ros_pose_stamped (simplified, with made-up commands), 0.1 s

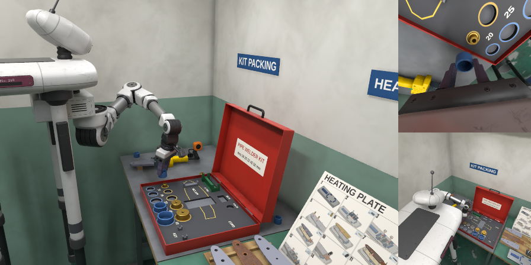R 517 -69 85, -13 22 -97, -84 -54 -1, 39. Base. Camera -6 -1250 676, 49 82 -30, 86 -51 1
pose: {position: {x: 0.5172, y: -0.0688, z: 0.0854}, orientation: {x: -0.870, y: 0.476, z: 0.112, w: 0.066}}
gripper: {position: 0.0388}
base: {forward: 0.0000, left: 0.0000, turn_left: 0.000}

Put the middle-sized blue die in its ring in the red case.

pose: {position: {x: 0.4846, y: -0.1201, z: 0.0834}, orientation: {x: -0.884, y: 0.450, z: 0.112, w: 0.058}}
gripper: {position: 0.0292}
